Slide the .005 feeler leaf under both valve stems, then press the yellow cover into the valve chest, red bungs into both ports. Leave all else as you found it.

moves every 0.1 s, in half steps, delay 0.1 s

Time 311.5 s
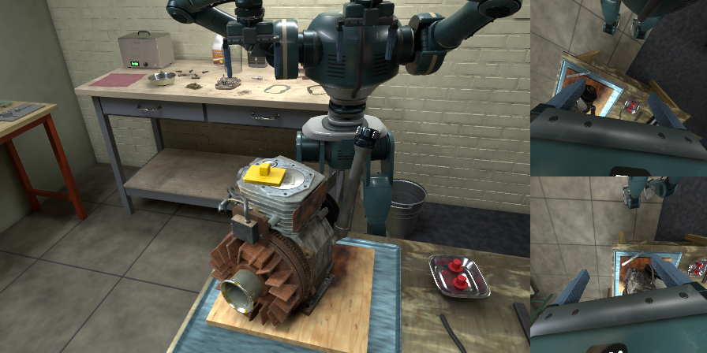C531 R491569495500600499600500498110e442532549 L561563493500600500600500498110e634527486

hold
B501498498
B503494493
B505489487
B507483480
B509478474
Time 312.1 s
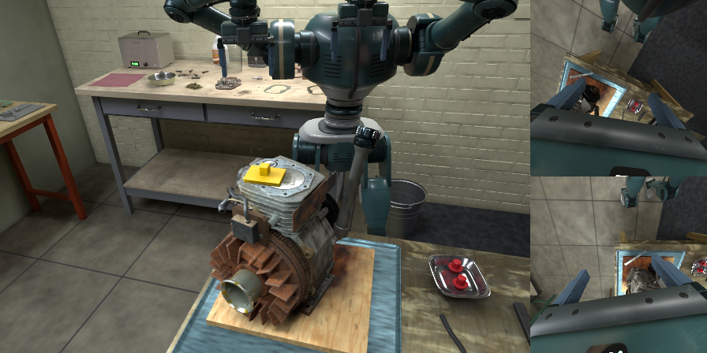C531 R486569496499600499600501495110e440532551 L556563492500600500600500495110e630527484

B511473469
B513470464
B514467461
B514465459
B514463458
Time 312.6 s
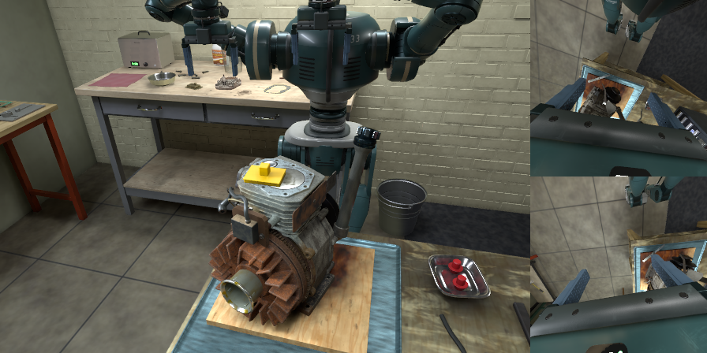C531 R461569501499600499598500482110e424532561 L531563488500600500598500482110e604527471

B515463457
B515465458
B514467460
B512469464
B511472468
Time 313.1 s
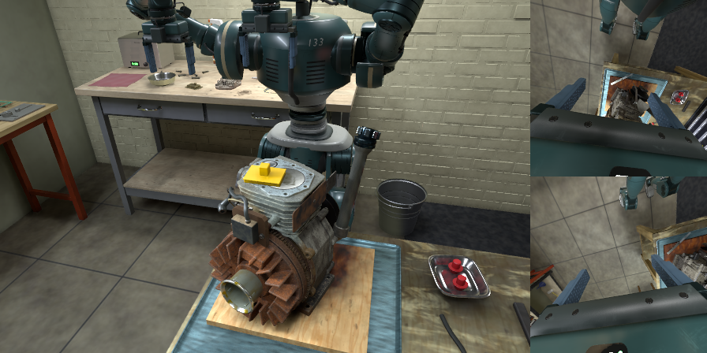C531 R433569512499600499594500467110e405532578 L499563489500600500594500467110e569527460

B510477472
B508482478
B506487484
B503492491
hold
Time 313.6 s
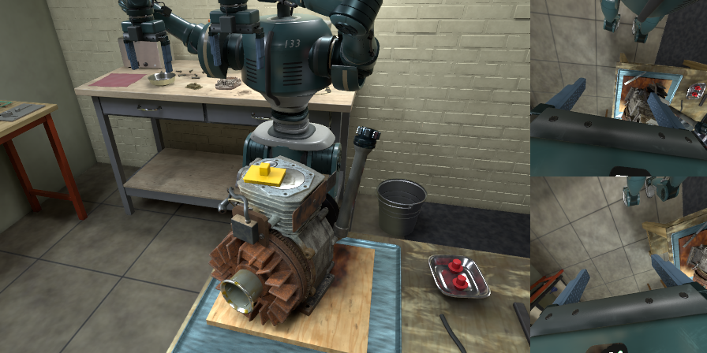C531 R418569521499600499591500459110e395532589 L482563491501600500591500459110e547527457

hold
hold
hold
hold
hold
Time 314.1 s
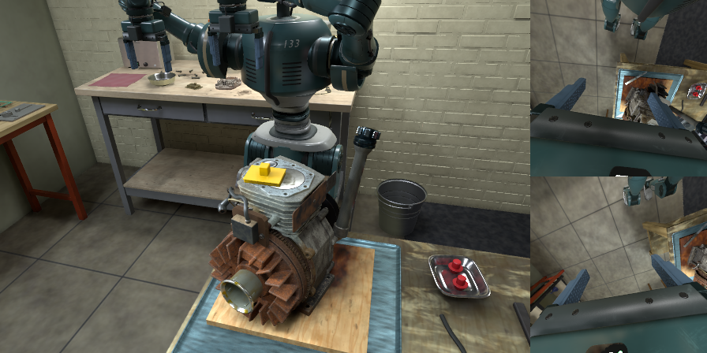C531 R418569521499600499591500459110e394532590 L482563491500600500591500459110e545527457

hold
R494504502
R483512507502502499460
R468522514503504498460
R454530518502504496460
R437542525504506495460
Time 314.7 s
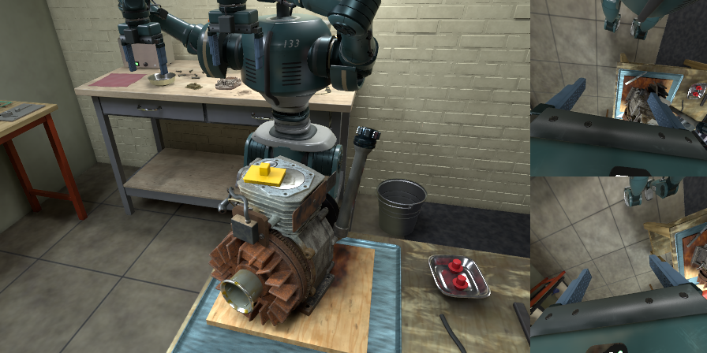C531 R414571522500600501590500457098e393536591 L482563491500600500591500459110e545527456

R429548527506508494460
R442538521505506497460
R462526515503504498460
R470518513502504499464
R472518512
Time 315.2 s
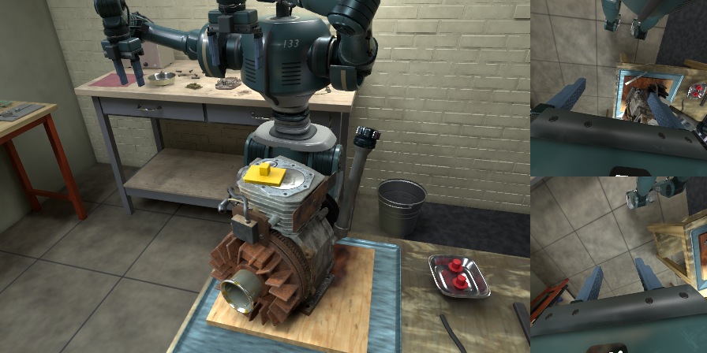C531 R399582528505600504588497453053e388555595 L482563491500600500591500459110e545527456

R472520512504502499500e499522506
R471518510503504498500e502512511
R471518510502504499500e503510512
R475520509502502499500e506496513
R475522509503502498500e509480518
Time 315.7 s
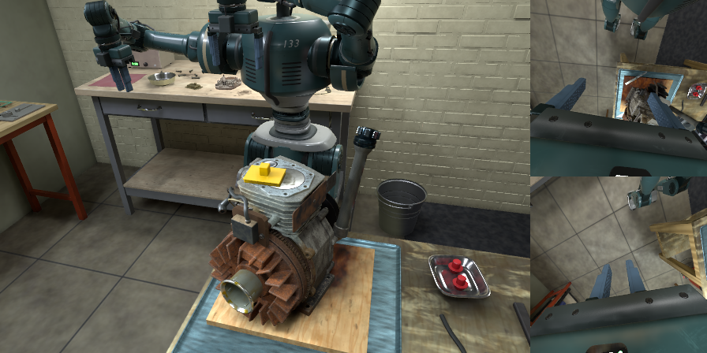C531 R391587531507600506586497450026e388562597 L482563491500600500591500459110e545527456

R473522510503504498500e511474517
R473524510503504498500
R481532503504506495500e506486508
R488544493506510494500e494510492
R511552476507510493500e479558468
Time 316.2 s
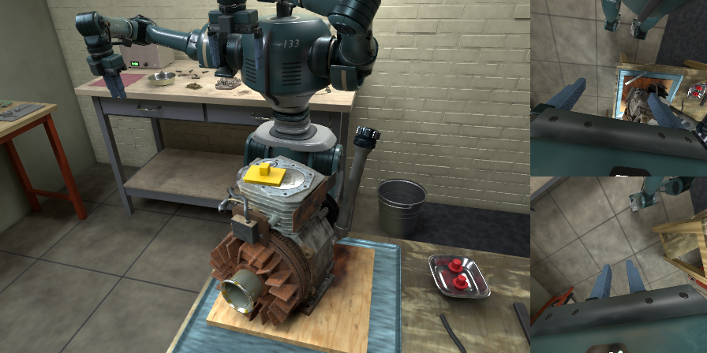C531 R385593533510599508584496447026e390557601 L482563491500600500591500459110e545527456

R534552461507510493500e470608441
R553550450507512493500e476604432
R566550444509512492500e484574429
R573548440509510492500e489552426
R576550438509512492500e493544428
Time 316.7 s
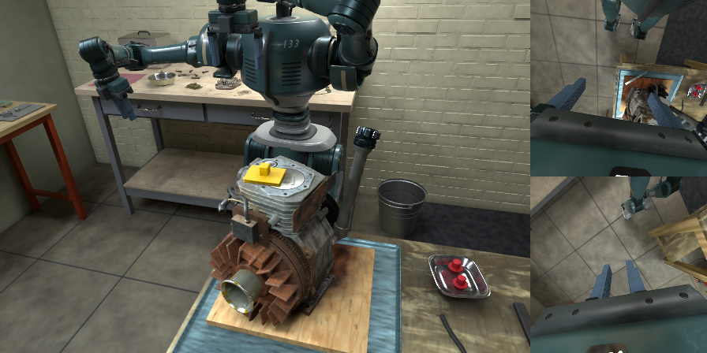C531 R394607522519597514578494438026e384577586 L482563491500600500591500459110e545527457

R576550438508512490500e497532430
R575550439508512490500e499522433
R575550439506512491500e502516431
R575550439506512491500e507518431
R573550437508512490500e514528426
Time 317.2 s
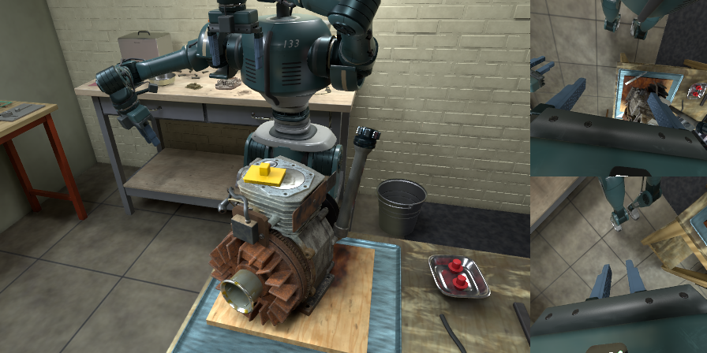C531 R415621505528594519570494429026e383586566 L482563491500600500591500459110e545527457

R573552437508512490500
R575552436508512490500
R576550438508512490500
R573550437507512493500
R573550437507514493500
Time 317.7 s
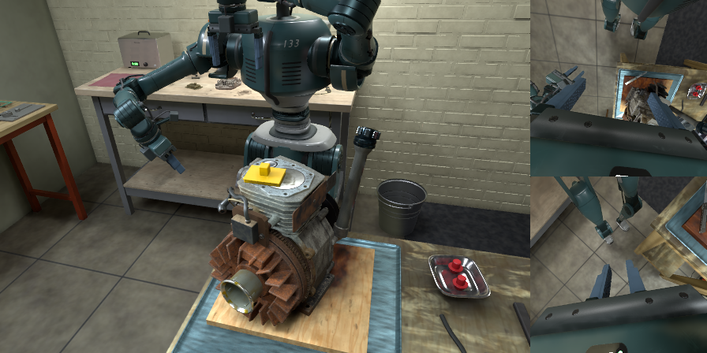C531 R435635488539589523562494421026e390596546 L482563491500600500591500459110e545527456

R573550437506514491500
R573550437506512491500
R573550437506512491500
R575550436508512490500
R575544436508512490500
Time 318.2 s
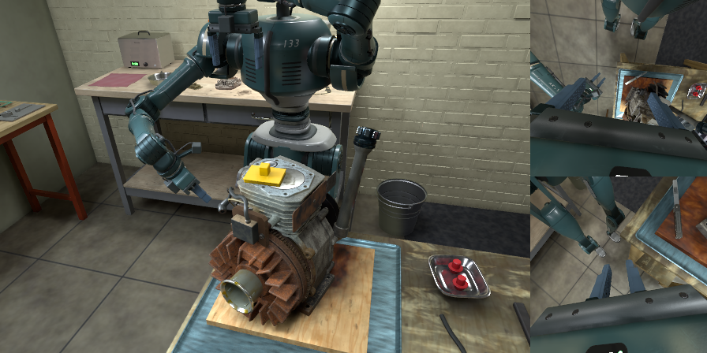C531 R455649470548584525551495414026e404605528 L482563491500600500591500459110e545527457

R576534433508514490500
R572522435508514490500
R568514440507514493500
R560510449506512494500
R551508457504508495500
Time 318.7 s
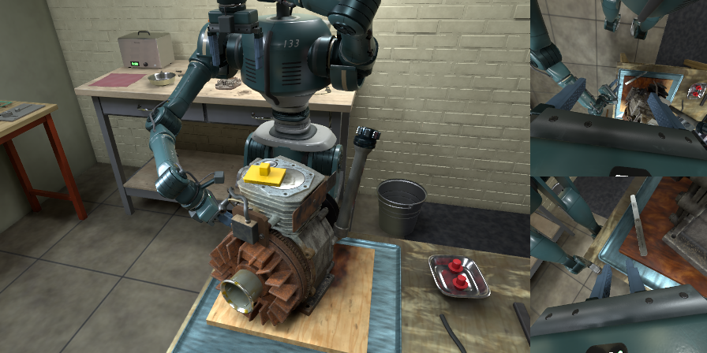C531 R475657453559577525541499409026e423608512 L482563491500600500591500459110e545527457

R538510467502506496500
R527512480
R516512487
R509508492
R504506495
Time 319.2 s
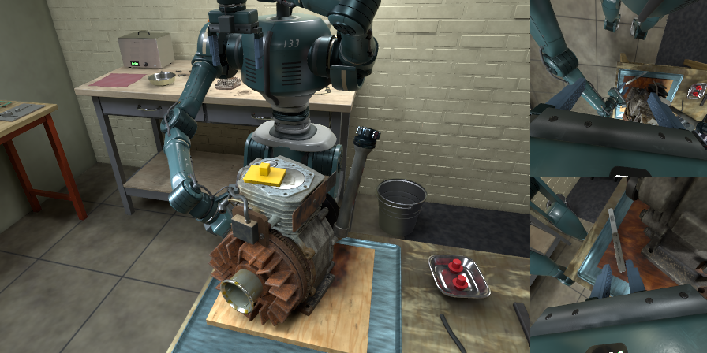C531 R485660445562574525536500407026e435607504 L482563491500600500591500459110e545527456

R502502499
R500500500
hold
hold
R501502502
R502506503
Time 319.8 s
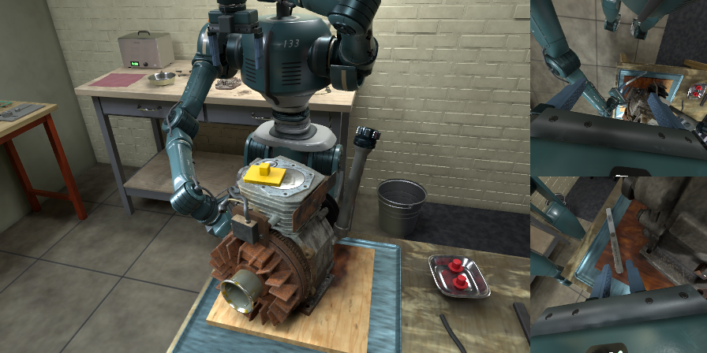C531 R486661445562574524536500407026e436607504 L482563491500600500591500459110e545527456

R505510504
R508514504
R511516505
R511516505
R509510503
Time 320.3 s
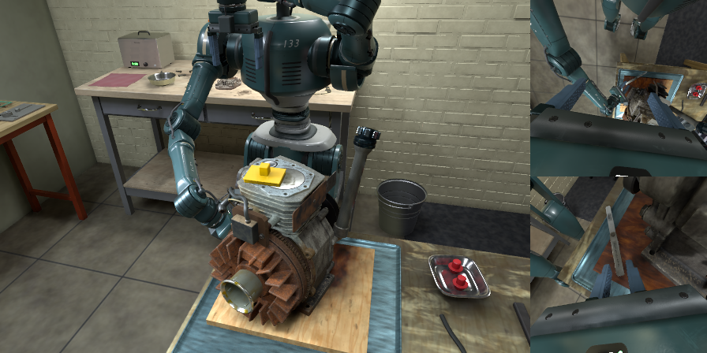C531 R488664446562574524536500407026e437608505 L482563491500600500591500459110e545527456

R507506503
hold
hold
R500500500500500500474
hold
hold
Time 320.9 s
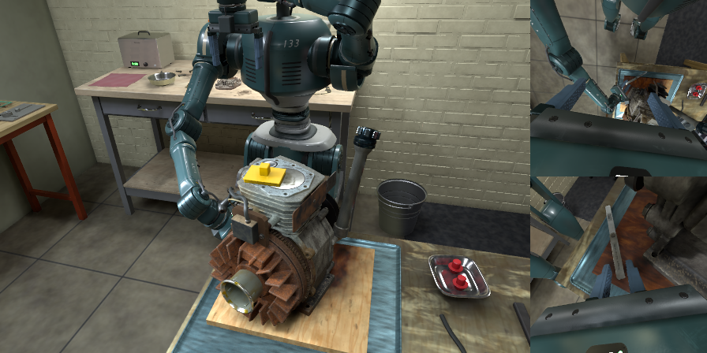C531 R489665446562574524536500407026e438609505 L482563491500600500591500459110e545527456

hold
hold
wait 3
R500496500
R497492502
R489484505500502500500
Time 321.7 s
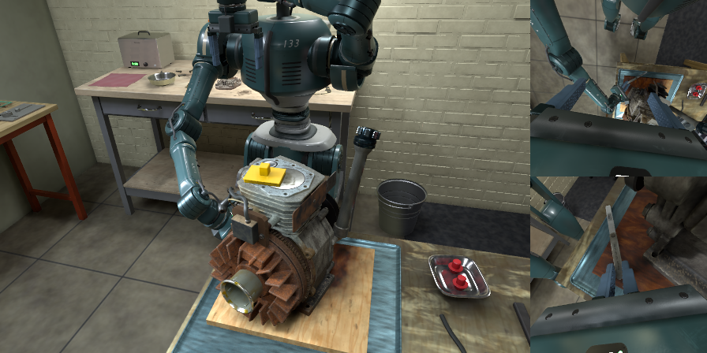C531 R489665446562575524536500407013e438609505 L482563491500600500591500459110e545527456

R481476510502506499500
R467470519502514499500
R452464529500520500500
R436462537499528498500
R427460541501532497500
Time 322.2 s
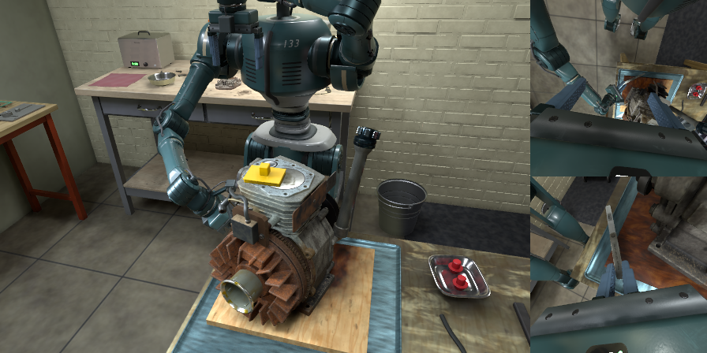C531 R482658450564575518527500404013e425611512 L482563491500600500591500459110e545527456

R427456539502534499500
R434452531502536499500
R447448518502536499500
R460442505502536499500
R473436492500536500500
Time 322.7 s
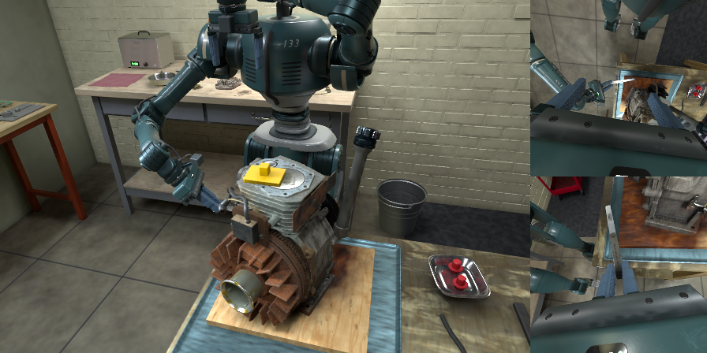C531 R463646459567574496494500400013e403610533 L482563491500600500591500459110e545527456

R482432481500536500500
R486432476500536500500
R488432474500536500500e489484502
R491438475500534500500
R498444475502530499500
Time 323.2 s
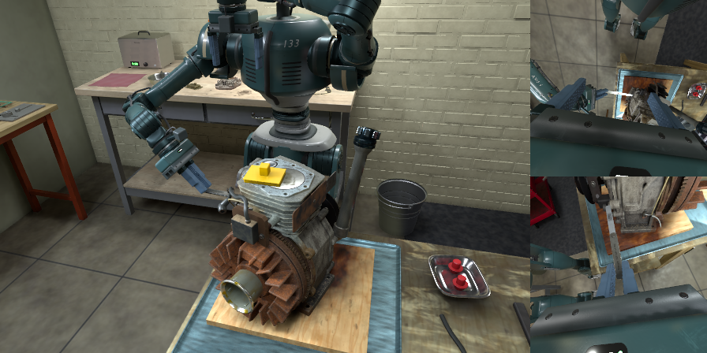C531 R458628455561575473460500408013e397604538 L482563491500600500591500459110e545527456

R505456475500522500500
R513470477500516500500
R517484482
R517492486499504498500
R515496490
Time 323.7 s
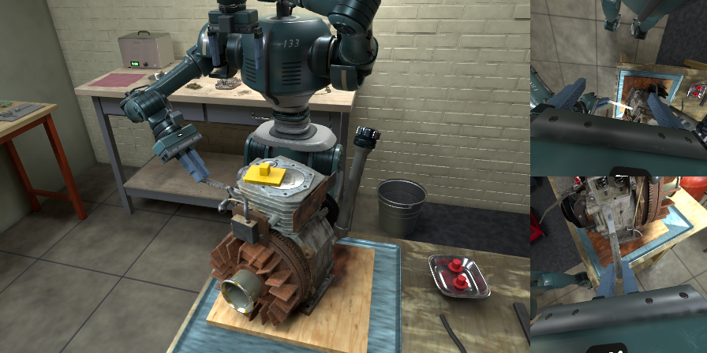C531 R460618449555575463444500417013e398601533 L482563491500600500591500459110e545527456

R510500493500500500500
hold
hold
hold
R502500499
R506502498
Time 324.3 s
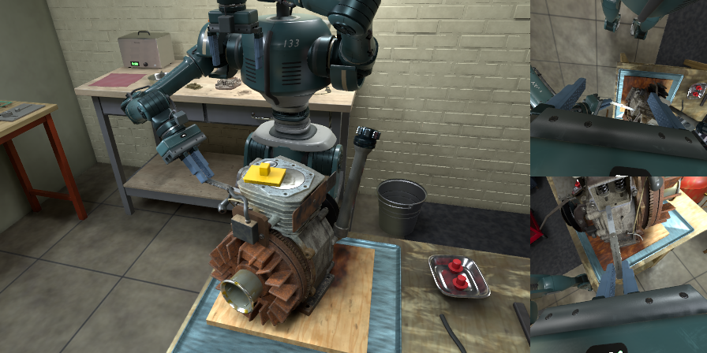C531 R462617447555574462443500418013e399601531 L482563491500600500591500459110e545527456

R513506494
R516508492498500501500
R519508490
R519506490
R517504489
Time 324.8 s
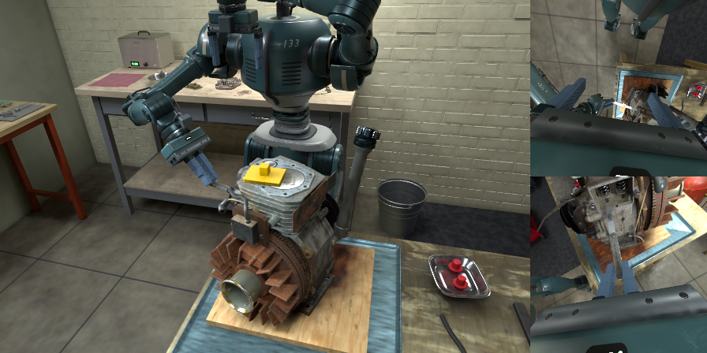C531 R465619445555574462443499418013e401602529 L482563491500600500591500459110e545527456

R513502491
R510500493
R507500496
hold
hold
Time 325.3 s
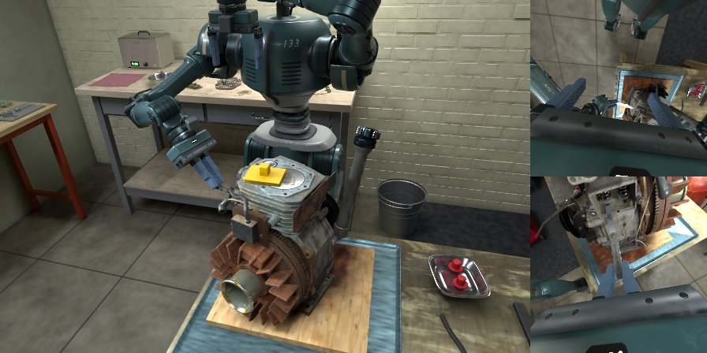C531 R469619443555574462443499418013e403602526 L482563491500600500591500459110e545527456

hold
R500500500
R502500499
R503500498499498503500
R505500497
R507498496500500500500
R507498496
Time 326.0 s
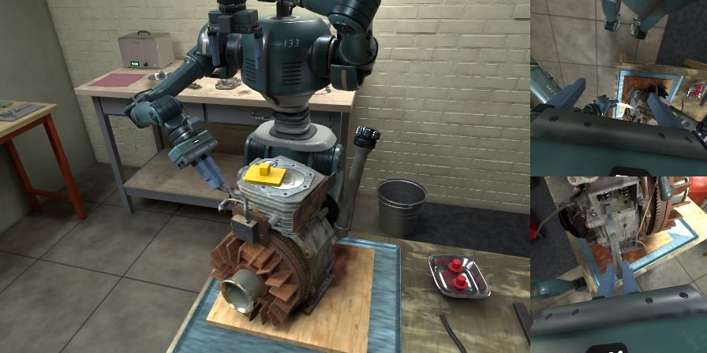C531 R470619442554575462444499417013e403602525 L482563491500600500591500459110e545527456

R508500494
R508500494
R507500493
R507500493
R508500494
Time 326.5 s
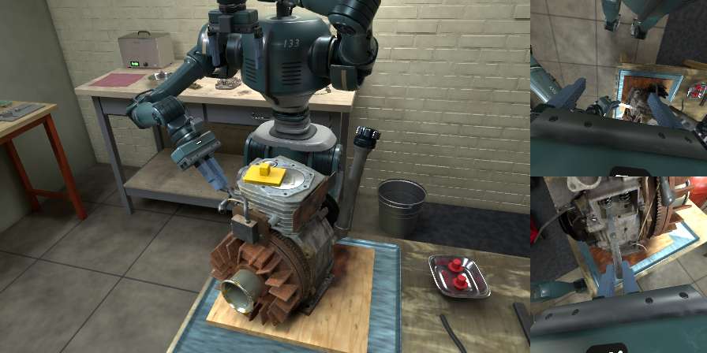C531 R472619441554575462444499417013e405602524 L482563491500600500591500459110e545527456

R507500496
R505500497
hold
hold
hold
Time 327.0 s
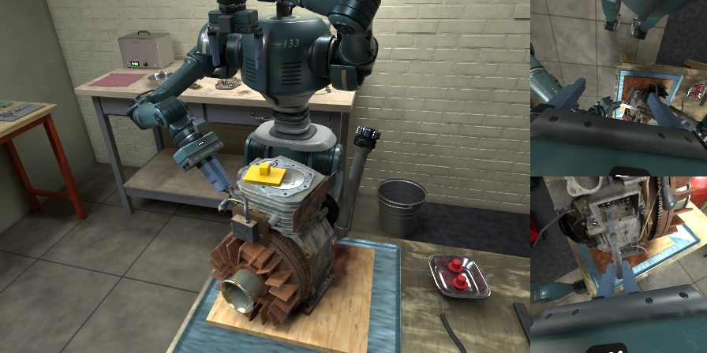C531 R473619440554575462444499417013e406602522 L482563491500600500591500459110e545527456

R498500501
R497500502
R494500506
R489500509
R487500509
R484500508
